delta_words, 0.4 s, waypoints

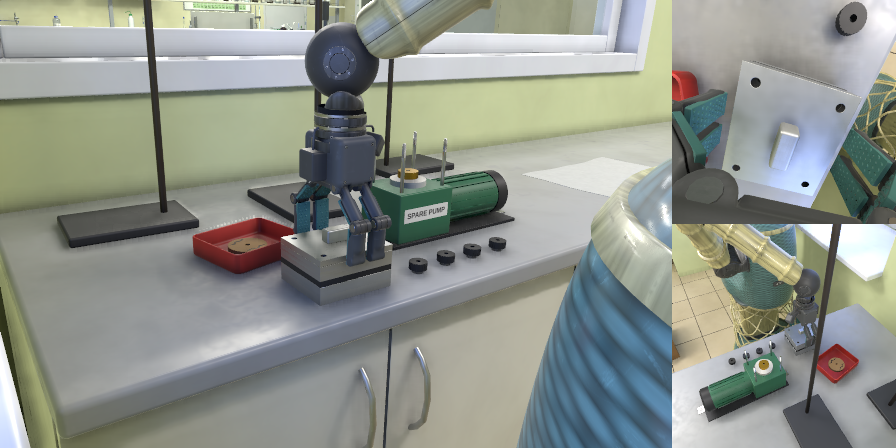R 6 268 698, -1 100 0, 56 1 -83, 112. Camera 320, 1 32 95, 100 -2 0

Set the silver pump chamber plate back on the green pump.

R down 33 tipaway 0 close 26
